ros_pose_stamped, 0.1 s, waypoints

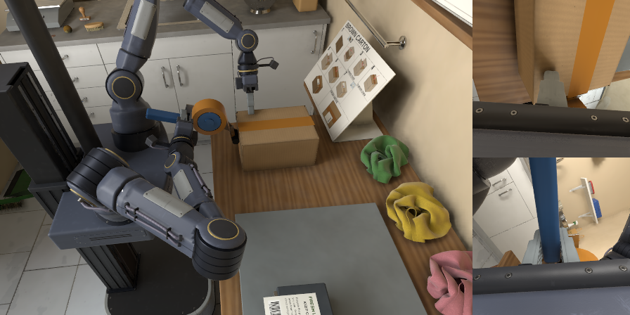R 233 100 1037, 0 100 0, 33 0 95, 22. L 459 152 997, 0 -42 -91, -2 -91 42, 0. Base. Camera 351 -725 1657, 4 71 -71, 99 -10 -5
right_pose: {position: {x: 0.2332, y: 0.0998, z: 1.0370}, orientation: {x: -0.118, y: -0.697, z: -0.698, w: 0.116}}
right_gripper: {position: 0.0219}
left_pose: {position: {x: 0.4586, y: 0.1515, z: 0.9973}, orientation: {x: 0.976, y: -0.008, z: 0.002, w: 0.217}}
left_gripper: {position: 0.0000}
base: {forward: 0.0000, left: 0.0000, turn_left: 0.000}

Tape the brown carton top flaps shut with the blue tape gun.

right_pose: {position: {x: 0.2440, y: 0.0996, z: 1.0424}, orientation: {x: -0.153, y: -0.691, z: -0.692, w: 0.144}}
right_gripper: {position: 0.0000}
left_pose: {position: {x: 0.4571, y: 0.1507, z: 0.9899}, orientation: {x: 0.977, y: -0.007, z: -0.003, w: 0.213}}
left_gripper: {position: 0.0002}
base: {forward: 0.0000, left: 0.0001, turn_left: 0.000}
